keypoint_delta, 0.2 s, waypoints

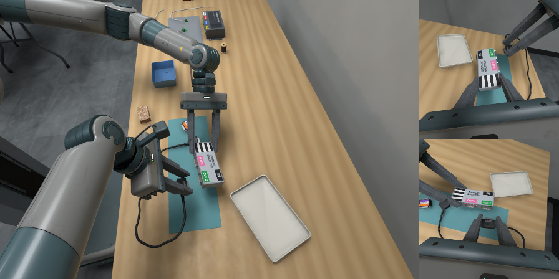R -76 523 203, 45 89 6, 23 -5 -97, 39. L -32 557 324, -3 67 -74, -93 -29 -23, 60. Camera 650, -2 84 54, 100 2 0

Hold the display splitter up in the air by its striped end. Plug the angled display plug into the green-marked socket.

R499498499500500492496501511 L486497483502498502484496494
